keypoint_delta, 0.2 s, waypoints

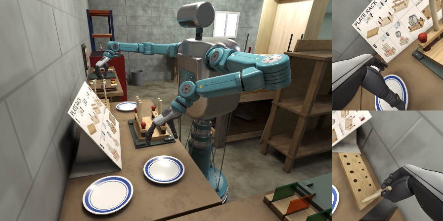R -428 306 1289, 0 100 0, -72 0 -69, 3, tips 15 39 124, 24 55 125, 7 58 125. L -10 411 671, 0 100 0, 95 0 32, 96, tips 15 12 123, 21 -106 124, 4 -106 125. Base. Camera 516, 0 39 92, 100 -1 0

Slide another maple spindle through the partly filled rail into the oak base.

R511470485501499497507499503t501510497i499495498m500495498 L500500500 B500500500
